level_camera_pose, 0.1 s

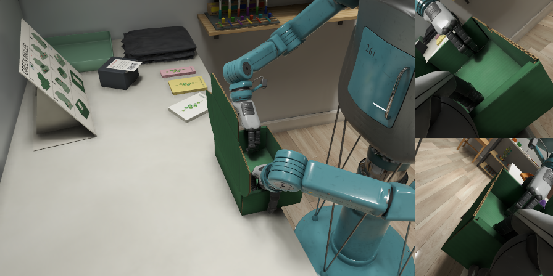R 120 701 849, 1 100 -4, 20 -4 -98, 16, tips 17 36 121, 21 65 124, 4 68 124. L 138 704 632, 0 100 -2, 31 -1 -95, 52, tips 15 -13 124, 21 -81 125, 4 -79 125. Base. Camera 722, -1 62 78, 100 1 0
R530675462501600496520496402016t500500500i500500500m500500500 L535676408500600498531499405052t500500500i500500500m500500500 B500500500

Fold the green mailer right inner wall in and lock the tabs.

R530676463502599490519489402000t501523491i499479493m500492498 L535680407502600495531494405055t500500501i499495501m500498500
